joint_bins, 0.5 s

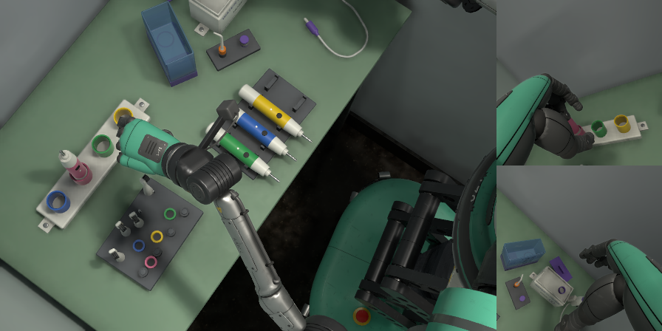R joints 66 27 -21 96 34 -109 22, 575 -224 354, 0 0 -100, 100 0 0, 96, tips 15 -12 123, 21 106 124, 4 106 125, -13 107 122, -28 104 102. L joints 43 20 -29 99 14 -69 40, 636 102 208, 33 -20 -92, -94 -7 -32, 22, tips 15 -21 124, 15 -72 125, 7 -43 74, -10 -40 66, -21 -39 60. Torso joints 284. Base. Camera 344 348 1309, 9 -24 -97, -91 -42 2

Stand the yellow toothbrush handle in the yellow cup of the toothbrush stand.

128 128 128 128 128 128 128 255 128 128 128 128 128 128 128 128 128 128 128 128 128 128 128 127 142 105 141 149 144 76 57 128 128 128 128 128 128 128 128 128 128 128 128 128 128 128 128 128 128 128
